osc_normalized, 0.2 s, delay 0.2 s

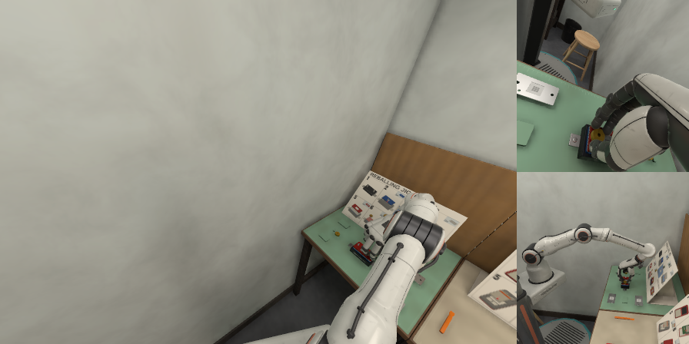R 408 -470 65, -2 4 -100, -11 99 5, 18, tips 21 47 176, 35 86 178, 8 87 178, -15 61 79, -31 60 72. Base. Camera 28 138 840, 82 -14 -56, -17 -99 0

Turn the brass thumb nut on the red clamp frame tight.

[0.006, -0.003, -0.004, 0.001, -0.013, 0.459, 0.66, -0.005, -0.009, 0.000, 0.001, 0.014, 0.001, 0.000, 0.011, 0.002, 0.000, 0.000, 0.000, 0.000, 0.000, 0.000, 0.000, 0.000, 0.000]
